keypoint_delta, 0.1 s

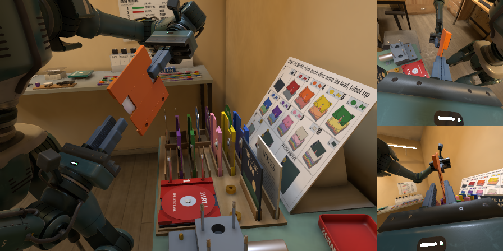R -152 201 501, 44 -50 75, 86 -1 -51, 20. L -87 125 613, -44 50 -74, -86 0 51, 0. Base. Camera 421, -2 39 92, 100 5 0

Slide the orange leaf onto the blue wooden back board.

R502497504505500498497500503 L500500500 B500500500
